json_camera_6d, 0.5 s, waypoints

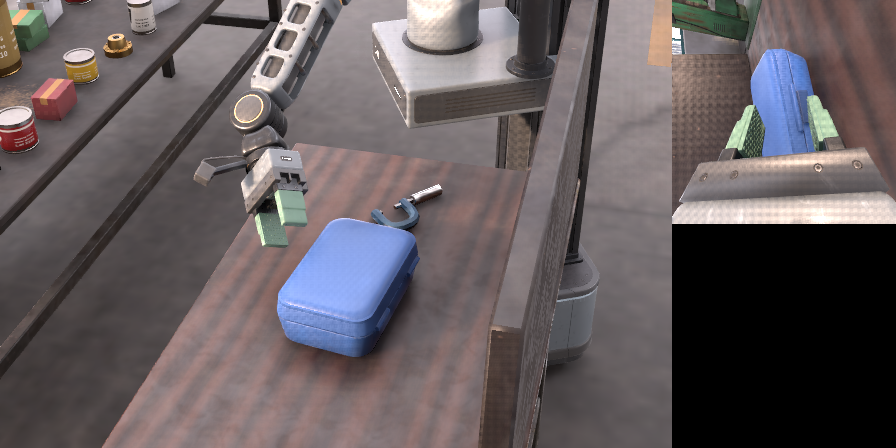R -74 6 1407, 22 87 -45, -48 50 73, 51. Camera 923, -4 -81 -59
{"arm": {"position": [-0.074, 0.006, 1.407], "rotation": [-0.850, -0.052, -0.524, -0.476, 0.497, 0.725], "gripper": 0.051}}

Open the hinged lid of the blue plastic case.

{"arm": {"position": [-0.044, 0.027, 1.407], "rotation": [-0.850, -0.051, -0.524, -0.477, 0.497, 0.725], "gripper": 0.051}}
